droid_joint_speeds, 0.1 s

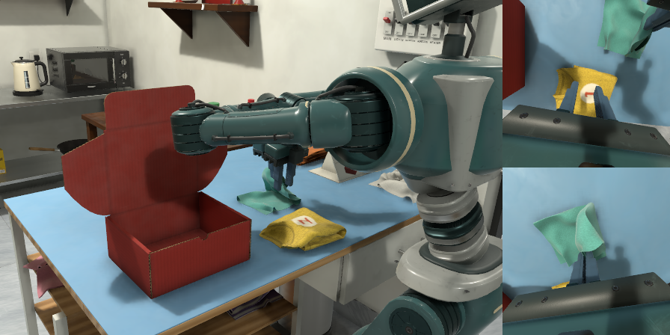R joints 80 3 -90 64 -103 94 -119, 516 -10 97, -1 -17 -99, -1 -99 17, 2. L joints 79 38 -88 124 73 -86 86, 375 91 134, 14 -8 -99, 0 -100 8, 30. Torso joints 410. Base. Camera -428 869 570, 72 -60 -33, -63 -78 3

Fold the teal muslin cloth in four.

[-0.02, -0.09, -0.02, -0.11, -0.01, -0.03, 0.00, 1.00, 0.00, 0.00, 0.00, 0.00, 0.00, 0.00, 0.00, 0.73, 0.000, 0.000, 0.000, 0.00]
